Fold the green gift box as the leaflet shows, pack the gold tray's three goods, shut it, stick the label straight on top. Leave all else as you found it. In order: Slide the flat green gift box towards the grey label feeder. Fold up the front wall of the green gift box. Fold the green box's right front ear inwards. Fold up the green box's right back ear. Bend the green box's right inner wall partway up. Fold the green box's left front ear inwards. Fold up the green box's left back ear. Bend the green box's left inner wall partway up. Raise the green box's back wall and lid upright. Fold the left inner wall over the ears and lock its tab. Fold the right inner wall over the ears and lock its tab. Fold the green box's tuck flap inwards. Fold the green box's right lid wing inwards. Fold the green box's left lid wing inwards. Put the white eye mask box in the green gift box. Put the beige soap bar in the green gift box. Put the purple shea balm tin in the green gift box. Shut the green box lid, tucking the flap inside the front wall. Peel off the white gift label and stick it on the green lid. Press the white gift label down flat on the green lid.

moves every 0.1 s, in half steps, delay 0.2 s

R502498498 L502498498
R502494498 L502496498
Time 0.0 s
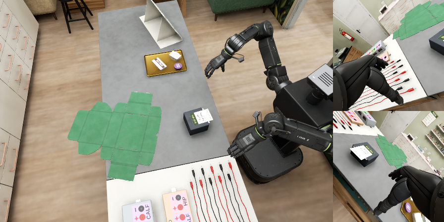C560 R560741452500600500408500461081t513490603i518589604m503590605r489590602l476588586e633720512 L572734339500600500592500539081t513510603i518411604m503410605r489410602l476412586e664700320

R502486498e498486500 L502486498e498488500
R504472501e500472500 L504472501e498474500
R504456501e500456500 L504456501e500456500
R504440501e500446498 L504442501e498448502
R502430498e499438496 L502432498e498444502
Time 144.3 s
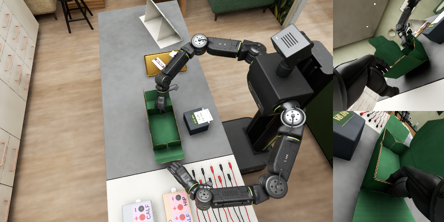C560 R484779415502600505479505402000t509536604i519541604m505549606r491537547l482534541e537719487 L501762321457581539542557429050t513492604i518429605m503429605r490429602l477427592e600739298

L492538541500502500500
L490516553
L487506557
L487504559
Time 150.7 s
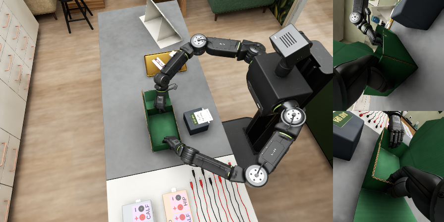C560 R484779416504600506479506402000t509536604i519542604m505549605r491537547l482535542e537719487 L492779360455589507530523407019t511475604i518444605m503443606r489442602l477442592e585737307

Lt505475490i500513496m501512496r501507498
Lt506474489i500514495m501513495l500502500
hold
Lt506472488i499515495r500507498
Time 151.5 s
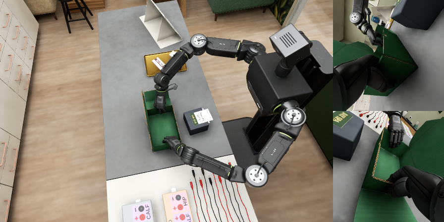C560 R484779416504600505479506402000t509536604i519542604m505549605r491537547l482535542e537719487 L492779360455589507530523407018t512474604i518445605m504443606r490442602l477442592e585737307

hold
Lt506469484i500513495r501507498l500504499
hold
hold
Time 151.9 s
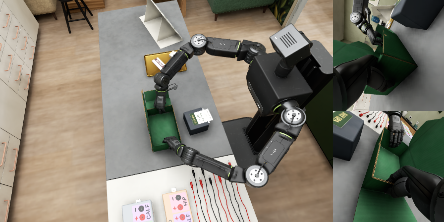C560 R484779416504600505479506403000t509536604i519542604m505549605r491537547l482535542e537719487 L492779360455589507530523407012t512472603i517448603m504446604r489444602l477442592e585737307

Li499511496r500507498
Li499510496l500504500
Lm500509496
hold
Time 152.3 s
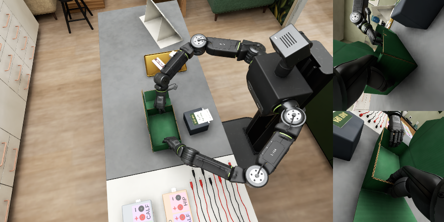C560 R484779416504600505479506403000t509536604i519542604m505549605r491537547l482535542e537719487 L492780360455589507530523407009t513471603i518450603m504448604r490445601l477443591e585737307

Lt505469483i500511496m500511496l500505499
L501500504506500501500
L502502502512500502500r500506498
L500502502516498502500
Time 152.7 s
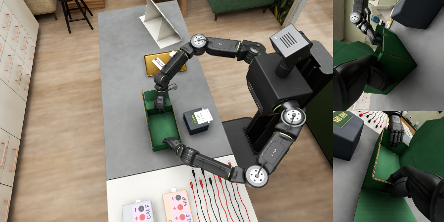C560 R484779416504600505479506402000t509536604i519542604m505549605r491537547l482535542e537719487 L492780359455589507530523407005t513469603i518453603m504450603r490447601l478443592e585737307

Li499509496m500509496
L500502502r501506498
hold
Li499508497
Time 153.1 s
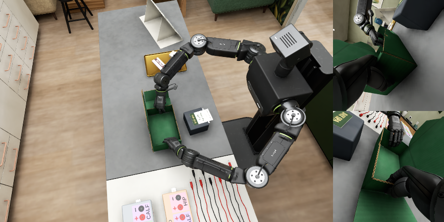C560 R484779416504600505479506403000t509536604i519542604m505549605r491537547l482535542e537719487 L492780360454588512530528409005t512469603i518454603m503451604r489447601l478443591e586740307

hold
hold
L500510502500498500500t505475488i499504498m501507497r500505498l500504500
L500518502498498500500t504480492i499501500m501506498r500505499
L499526504496500499500t503484494i500499500m501505498r500504499
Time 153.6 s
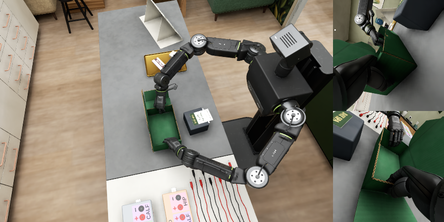C560 R484779416504600505479506403000t509536604i519542604m505549605r491537547l482535542e537719487 L492780360454588512530528409005t512469603i518454603m503450604r490447601l478442591e586740307

L499534504494500499500t503487496i500499501m500504499
L499542504494500499500t503490497i500498500
L497542504492498497500t504489496i500502499m500503499r500501500l500501500
L497542504494498497500t504490497i500501499
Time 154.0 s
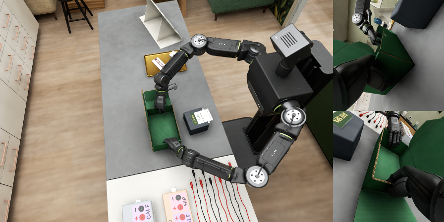C560 R484779416504600505479506403000t509536604i519542604m505549605r491537547l482535542e537719486 L493781360454588510530526408006t510469603i517451604m503450605r490446601l477442592e586740307

L498540502
Lt504491498m501502499
Ll500501500
Lt504492498r500501500
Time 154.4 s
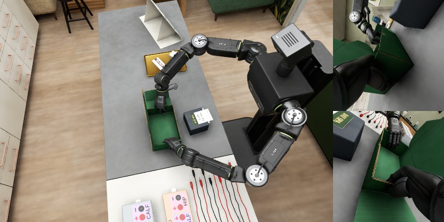C560 R484779416504600505479506403000t509536604i519542604m505549605r491537547l482535542e537719486 L493782360455589508531524408006t509469603i517452603m503450605r489446602l477442592e585740308

Li500500501
Ll500501500
hold
hold
R496502499500500500500 Li500500499
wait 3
Rt506523489i498490495m500488494 L498532502t503495499m500501500
R498498500t501504499i500498499m500498499 L498528502t500499500r500501500l500501500
R496478497502500498500t500499500i500501500m499501500 L498522502t500501500i500499500m500499500r500499500l500499500
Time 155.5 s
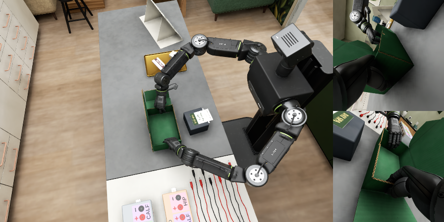C560 R484779416504600505479506402000t509536604i519542604m505549605r491537547l482535542e537719486 L493782360456589509531524408007t509469603i517451603m504449605r489445602l477441592e585740308

R496452497t499499500i500501500m499502500 L498516502t500501500i500498500m500498500r500498500l500498500
R497428495t500499500i500502500m499502500 L500510502t501502500i500497501m500497500r500497500l500497500
R498414498500502502500t500499500i500503500m500502500 L500504502m500497500r500497500l500497500
R504404501490502511500t502492500i500508501m500506500r500499502l500500501e512452528 L500498502t500502500i500499500r500499500
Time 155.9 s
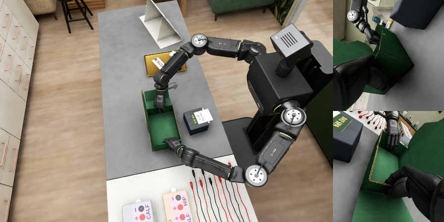C560 R484775416505600506479507403001t508533604i520544604m505551606r491537547l482535542e537718486 L493782360456590509531524408010t509472603i517450603m504448605r489444602l477440592e585740308

R507394505481504521500t503491500m500504500r500499503l500499503 L500488502
R512386512471504532500t503493500i500506501m500502500r500498505l501498505 L502456502t501509501i500492501m500492500r500495500l500495500
R518388517466504537500t502497500m501498499r500499503l500499503 L503422505t502512501i500488501m500489500r500491500l500492500
R516416515473504530500l500500502 L505394507t503511501i500489501l500495500
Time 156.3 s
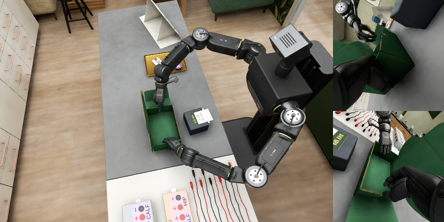C560 R483760415498600500477500403015t511526604i520551605m505556606r491536550l482534544e539711490 L492781360456589508531524408015t509474603i517448604m504445605r489442602l477437592e585739307

R513450508t501500500i500501500r500500502l500500501 L506390511500498498500t502502500i500498500m499500500r500501500l500504500e491444495
L501410522500484484500t501504500i500496500m500498500r500498500l500501500
Rl501500501 L497438534503466468500t501507500i500493500m500494500r500495500l500496500
R500500500r500500501l501500501 L493464549505450454500l500495500
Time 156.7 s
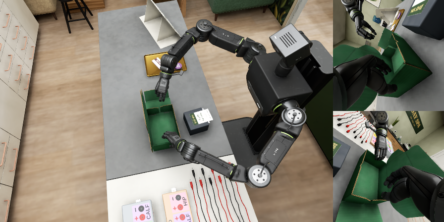C560 R485747417482598487476483404016t512525604i520553605m506554605r491535553l482533547e544707502 L493766361456589507531523408034t512484604i518438605m503437605r489436602l477434592e585733306

Rr500500501l500500501 L493482562504442446500l500496500
Rl500500501 L491496561505438442500
Rr500499501l500500502 L492510555504438444500
L493540544504454458500
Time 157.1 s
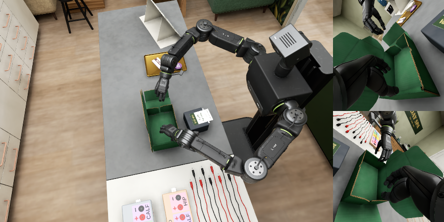C560 R485747417482598487476483404016t512525604i520554605m506554605r491535554l482533548e544707502 L492760369478598501558514420048t513491604i518431605m504430605r489430602l477428592e579723310

L497570532e472514536
L501600518
L503612509500496498500
L504602503
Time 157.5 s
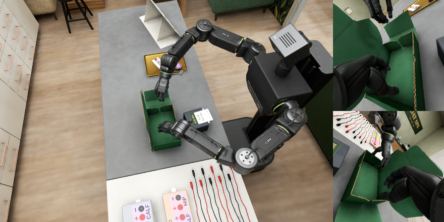C560 R485747417482598487476483404016t512525604i520554605m506554605r491534555l482533550e544707502 L492767375500600500577500436048t513491604i518430605m504430605r489430602l477428592e572720318

L504584501
L504562501
L504544501
L502526500
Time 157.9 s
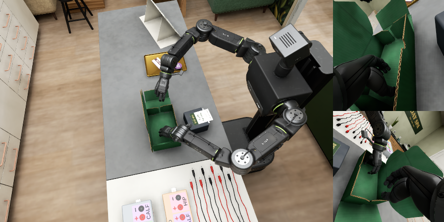C560 R485747417482598487476483404016t512525604i520554605m506554605r491534555l482533550e544707502 L492783376501600500577499437048t513491604i518430605m504430605r489430602l477428592e571727320

hold
Li500499501m500500501
hold
Lt501499501m500499501
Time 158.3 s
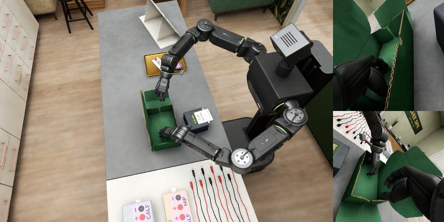C560 R485746417482598487476483404016t512525604i520554605m506554605r491534555l482533550e544707502 L492784376500600500578500437048t512492604i517431605m503431604r489430602l477428592e571729321

hold
Lt501498501
Li501498500m500498501
Lt501498500
R498500502 Li501497500
L504522499
hold
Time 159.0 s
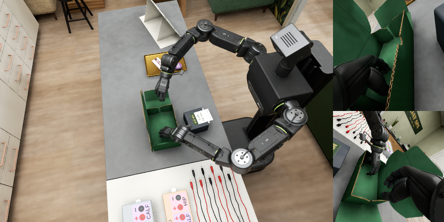C560 R485747417482598487476483404016t512525604i520554605m506554605r491534555l482533550e544707502 L492784376500600500578500437048t512492605i518432605m503431605r489430602l477428592e570729321

Lm500497501
Lt501497500
Li501497500
hold
Rt500499500i500502500 Li501497501
Rt500492502i500510502m500505502r500499504l501500501 Li500497501
Rt500479502i500523502m499517503r500501521l501497511 Lm499498502
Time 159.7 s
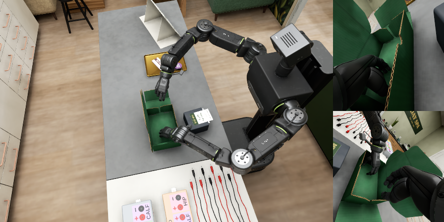C560 R485746417482598487476483404016t512525604i520554605m506554605r491534555l482533550e544707502 L492784376500600500578500437048t512491604i518430605m504430605r489430602l477428592e571729321

Rt500471499i498527500m498528501r498523542l499508532
Rt501473497i498524497m498528499r498545542l494535539
Rm498519498r497553523l493553524
Rt500492498r500532505 Lt502497501m500497501
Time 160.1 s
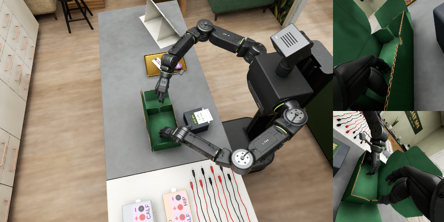C560 R485746417482598487476483404054t512506606i519575608m505570608r491535579l483530565e544707502 L492784376499600501577501437048t512491604i518431606m503431605r489430602l477428592e571729320

Rr501515498l499521495
Rr501507499l500510495
R492504525491498503500t500509501i500494501m500495499r500496499l501492503 Li500497499
R481508570479496507500t500515501i500489501m500489499r500489500l501494503e526538557
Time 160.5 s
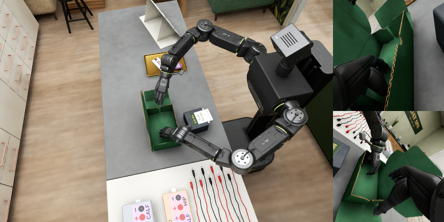C560 R485746417482598487476483404081t513490603i518589604m503589606r489585603l476582589e544707502 L492784376499600501577501437048t512491605i518431606m503431605r489430602l477428592e571729320

R471512613464494509500t500515501i500487501m500489500l501494503e542566583
R464516642456492512500t500507500i500489500m500488500r500489500l500494501e553584591 Li500501500
R461518652452492513500t500505500i500497500m500495500r500496500l500496501e553590577 Lt502497500i500502500
R461520652451492515500i500497500m500495500r500496500l500496501e550586560 Lt501496499m500499500
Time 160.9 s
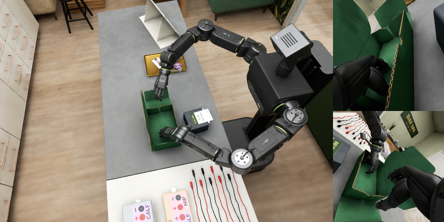C560 R483747425480596478479474406063t513503604i518578606m503579605r490578602l477578590e547712508 L492784376500600500577500437049t512491605i518428605m503431605r489430602l477428592e570729321

R466530628460494512500t500505500i500500499m500499500r500498500e535578536 Lt501492499i500504500m500501500
R477544587472496510500t501515499i500494500m500497500l500499500e522570515 Lt501487499i500506500m500503500
R487560545485498506500t500501500i500498500e510566500 Lt501489499m500502500
R494574511t500496500e505562491 Lt501492500i500504500m500501500
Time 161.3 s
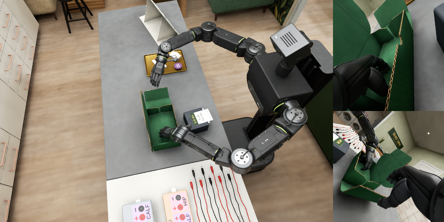C560 R477750447476585454486450415052t513508604i518572606m503573605r490572602l477573592e555725519 L492784376500600500577500437049t512492604i518429605m503431605r489430602l477428592e570729321

R499580494498500500500i500501500e502558486 Lt501494500
R502582488 Lt501497500
R502582486 Li500503501m500499501
R502582486e501550480 Lt501499501
